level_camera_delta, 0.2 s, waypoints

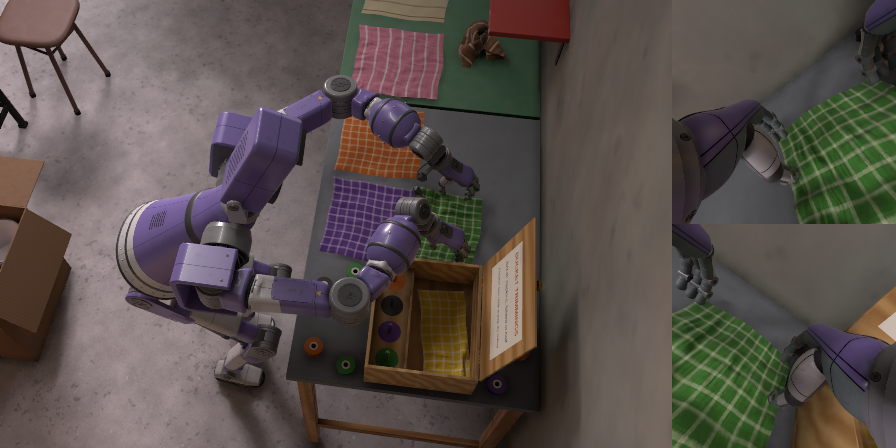R 284 1745 906, 0 100 0, 98 0 -18, 50, tips 15 14 125, 21 79 125, 4 79 125, -12 80 122. L 322 1746 1079, 0 100 0, -98 0 19, 50, tips 15 -14 125, 21 -79 125, 4 -80 125, -13 -80 121. Base. Camera 2583, -1 87 49, 100 1 0

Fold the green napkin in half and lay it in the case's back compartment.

R496502501500501500499t500500500i500500500m499499501r500500500 L496502500500501500499t500499499i500500500m500501500r500500500 B500500500
